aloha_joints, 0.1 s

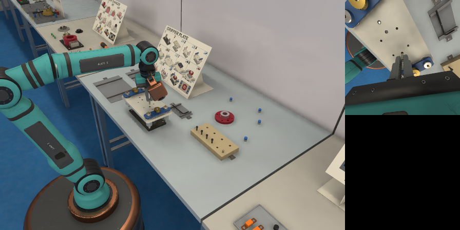R joints -7 -24 118 0 86 105, 410 41 986, 0 0 -100, 99 -15 0, 7. Base. Camera 110 -1021 1700, 29 75 -59, 93 -37 -1
[-0.118, -0.416, 2.056, -0.001, 1.503, 1.841, 0.06, 0.000, 0.000, 0.000]

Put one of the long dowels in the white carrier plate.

[-0.118, -0.416, 2.070, -0.001, 1.488, 1.840, 0.04, 0.000, 0.000, 0.000]
